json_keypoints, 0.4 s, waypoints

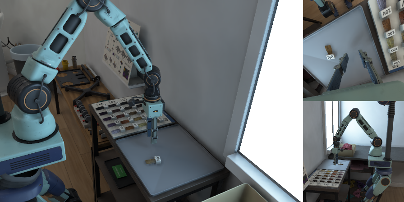R 473 -45 61, 5 0 -100, 21 98 1, 42. Base. Camera -31 -864 760, 45 75 -48, 87 -49 5
{"arm": {"points": [466.3, -44.9, 181.2, 466.1, -75.9, 61.1, 479.5, -14.9, 61.6]}, "base": [0.0, 0.0, 0.000]}

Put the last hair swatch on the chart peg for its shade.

{"arm": {"points": [448.9, -138.1, 171.5, 439.8, -167.4, 51.3, 457.4, -107.5, 51.7]}, "base": [0.0, 0.1, 0.000]}
